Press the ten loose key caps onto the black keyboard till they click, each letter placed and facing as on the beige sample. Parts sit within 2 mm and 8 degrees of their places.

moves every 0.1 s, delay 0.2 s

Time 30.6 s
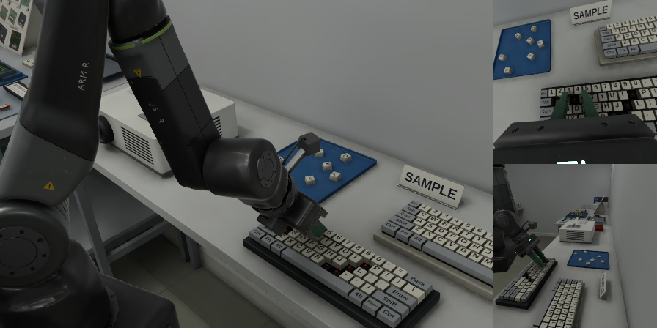C531 R515635414540580545566509425025e469499394

R500508501
R500509501
R500509501
hold
hold
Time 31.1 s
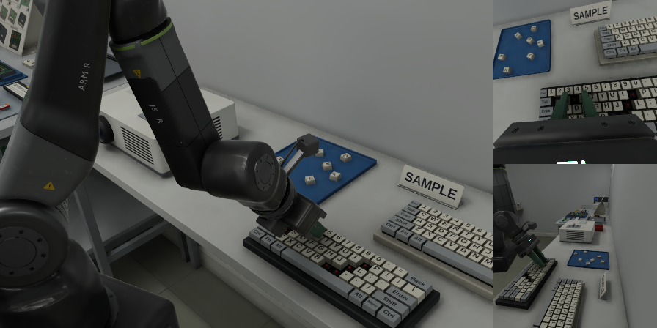C531 R515635414541579545566508425025e470500394

R500501501501500501500
R500494502501499499500
R501488509501497497500
R503485519502494497500
R507487536502490497500
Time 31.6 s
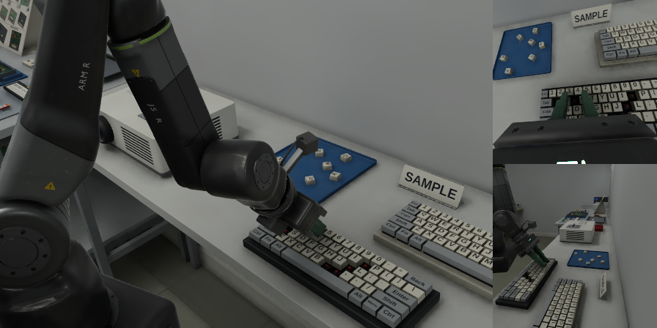C531 R515632416542578547567508427025e467499394

R510490550502486497500
R511494557502483497500
R512497559502482497500
R512499560502483497500
R512501560502484497500
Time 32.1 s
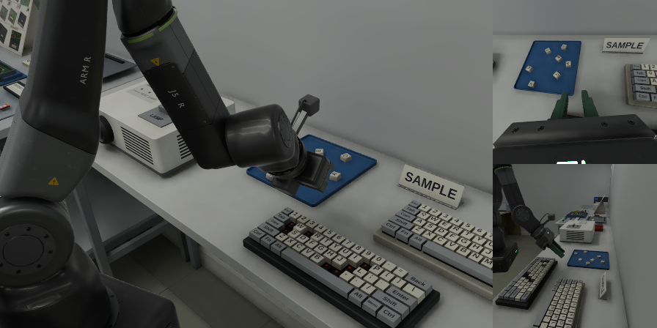C531 R519628442532574559585506447025e468500401

R512503560501484497500
R513506560500484497500
R512509558500485497500
R511512553500487497500
R508514540500491498500
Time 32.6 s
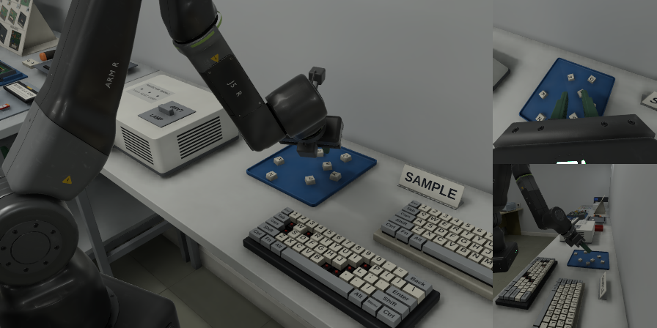C531 R525631475517573567597501474025e476510415

R505514525500494500500
R502509511500497500500
hold
hold
hold
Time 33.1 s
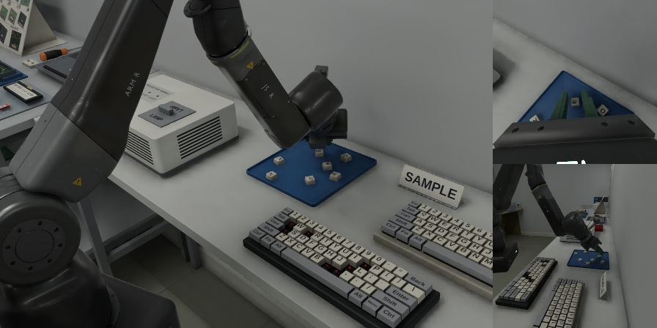C531 R527637488511573568599500484025e481517422

hold
hold
hold
R499499499
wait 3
R498504500
R498508500500499500500
R498508500
R499505500
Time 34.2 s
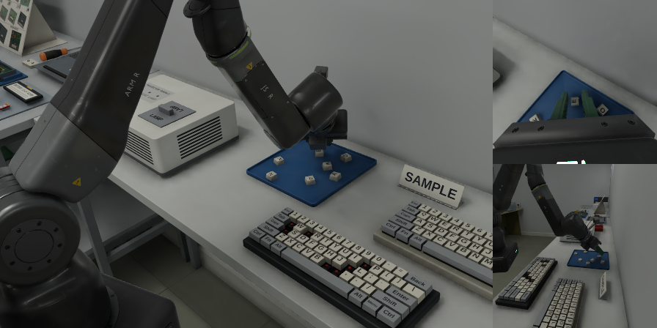C531 R527638488511573568599500484025e482518423

hold
hold
hold
R499499500500500500474
hold
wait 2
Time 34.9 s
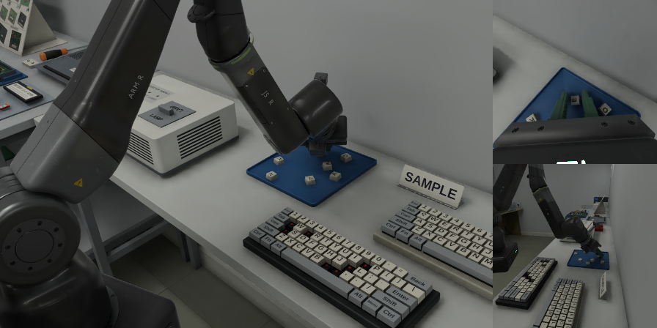C531 R527640488510573568599500485025e483519424

hold
hold
R499493499501500499500
R499483499501500498500
R498476498501501497500
R498476495501504498500
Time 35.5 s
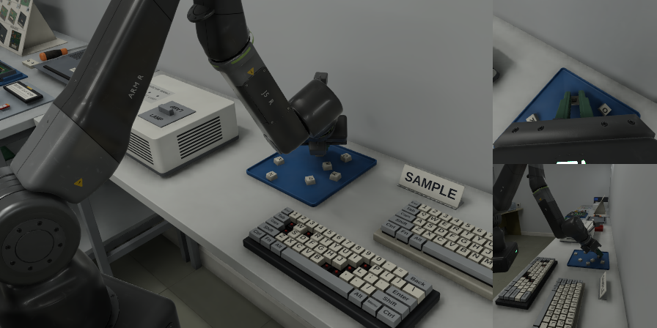C531 R527638488511572568599500485014e481517422

R497480489499510502500
R496485479496518506500
R494490471494525509500
R493495467494529510500
R493498464494531510500
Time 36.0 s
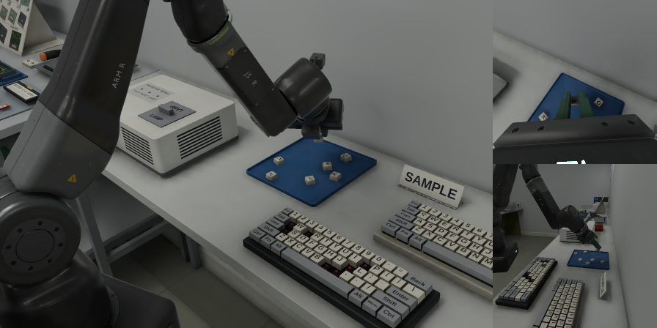C531 R526628481521575563594503465014e471507417

R493500463494532509500
R493500463494533508500
R492500462494533506500
R492501462495533505500
R492501463496533503500
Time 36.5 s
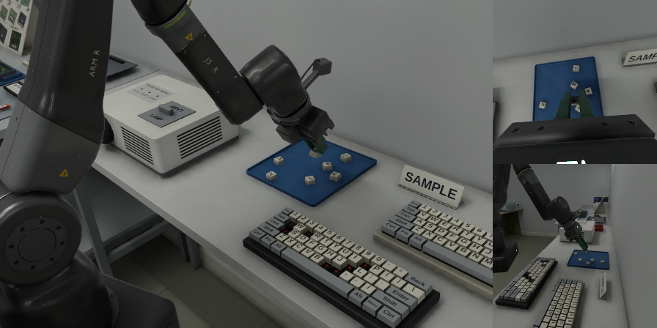C531 R524627461538586535556509418014e460500413

R492501464496532501500
R491500463496532499500
R490500462496533497500
R491500462496533496500
R491500463496532495500
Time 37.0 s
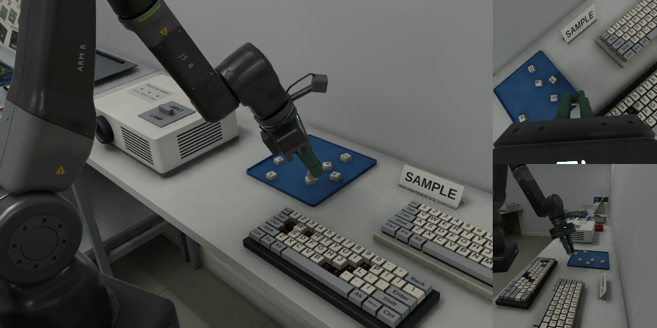C531 R520627440547588502497504400014e455498412

R490502463495532493500
R489503463493531492500
R490504465492529491500
R491506471493524492500
R493507480494517494500
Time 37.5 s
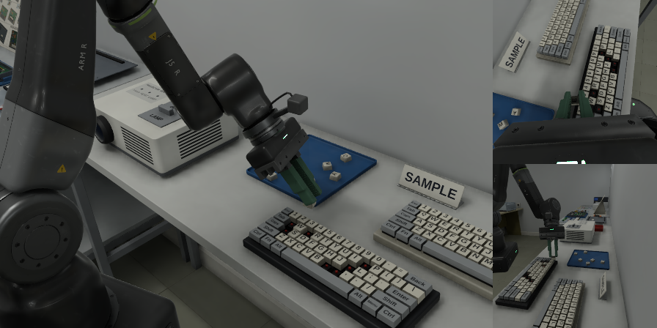C531 R516628420549580465442500419014e456501417

R496506488496510496500
hold
hold
hold
R499504499
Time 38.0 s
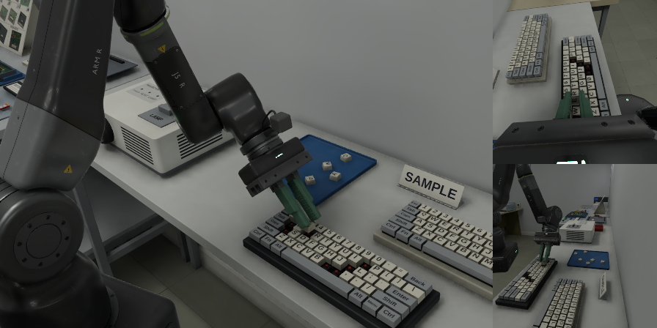C531 R514631412546573449425500434014e460504422

R499507499
R499508500
R499506500
R500504500
hold
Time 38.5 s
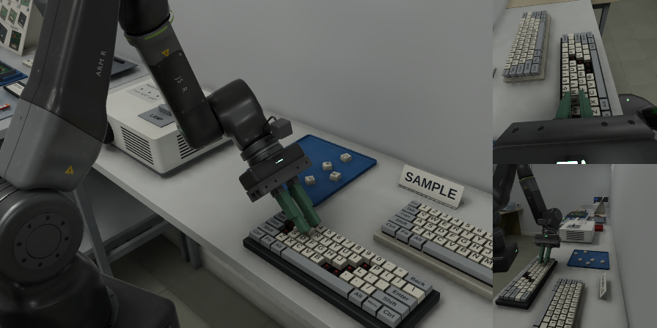C531 R514634412546573449425500434014e462506424

hold
R499499499
R499499499500500500512
hold
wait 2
R499499499
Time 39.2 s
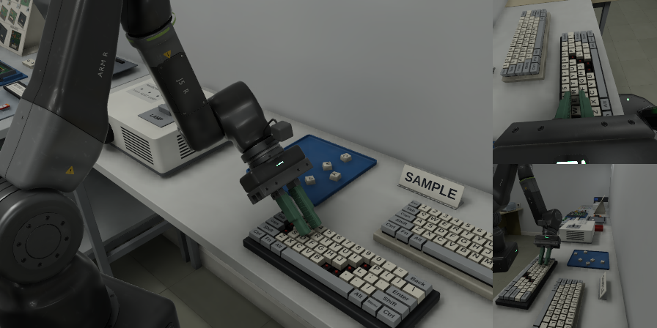C531 R514635412545573449425500434026e463507424

R496496498498500502500
R494494496497500504500
R492496494496500505500
R491499493496500505500
R494502496
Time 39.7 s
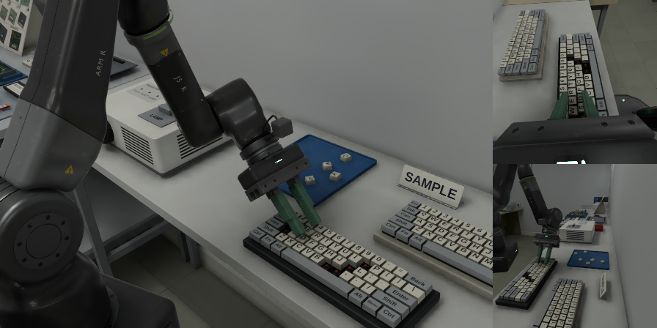C531 R512633410542573446425494434026e461506424

R497504498
R499504499
R499504500
R500505499
R500506499
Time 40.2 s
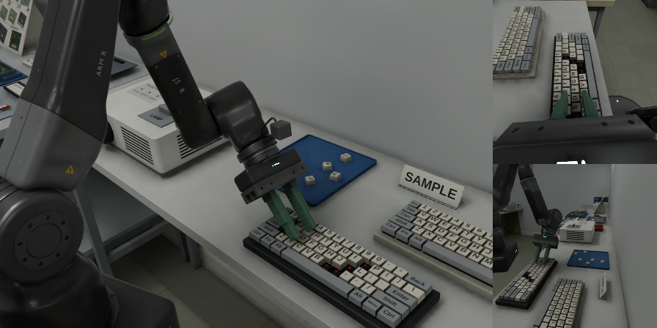C531 R511634409541572444425491434026e462506425

R500507499
R500508499
hold
hold
R500500499501500501500
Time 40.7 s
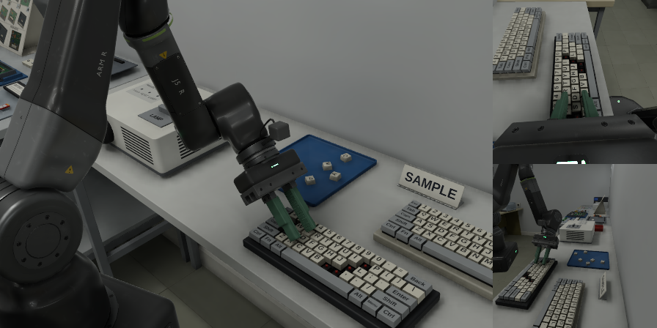C531 R511635409542572444425492434026e462507426

R500493500502500500500
R501487506503495498500
R503485515503488497500
R506488529503480497500
R510491541503473498500
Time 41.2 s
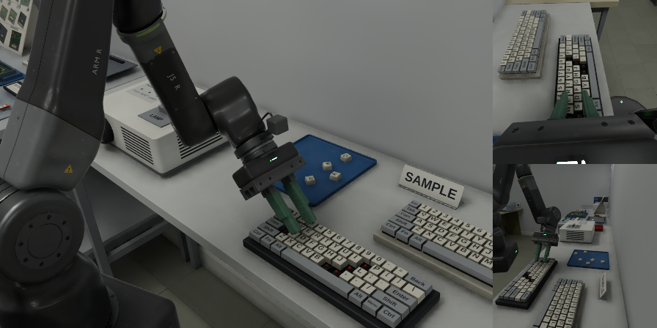C531 R511630413548573451431496428026e458503422

R511495547503469498500
R512499550503469498500
R512503551502470500500
R512506551501471500500
R511510550501472500500
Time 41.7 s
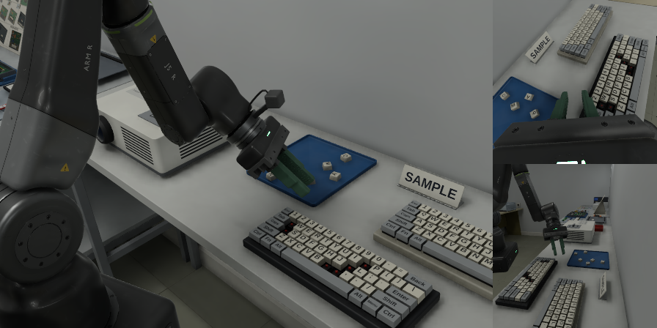C531 R517629438567573486478501402026e457502420

R510513546500475501500
R508515534499481502500
R505515522499488502500
R502510511500494501500
hold
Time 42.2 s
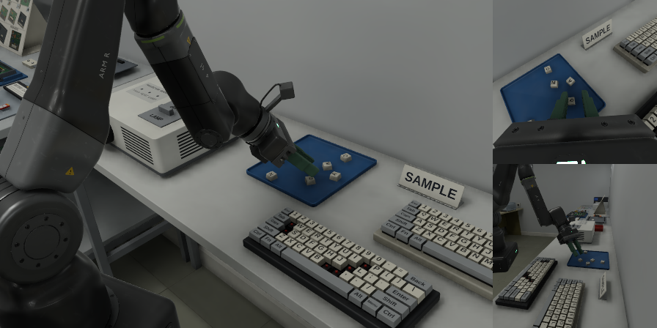C531 R520636459566574512517500402026e466508424

hold
hold
R499504500500502500500
R499509499500504500500
R499508500
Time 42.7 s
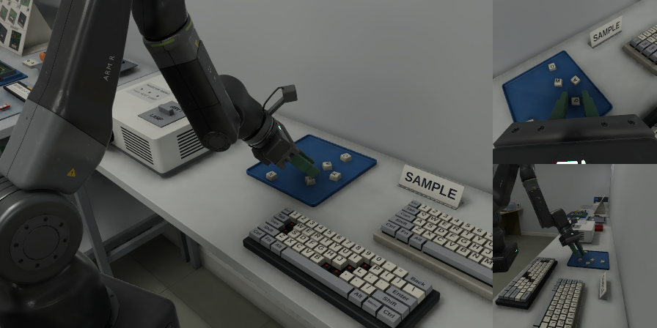C531 R521638460566574512518500402026e467509425

R499505500
hold
hold
hold
R499499499500501500474
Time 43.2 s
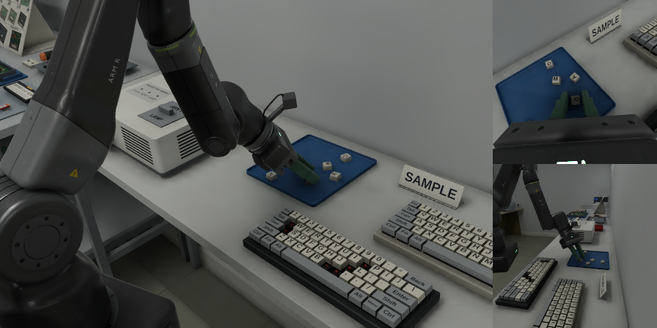C531 R521640461566574511516500401026e468511427

hold
hold
hold
hold
hold
R499493500501500499500
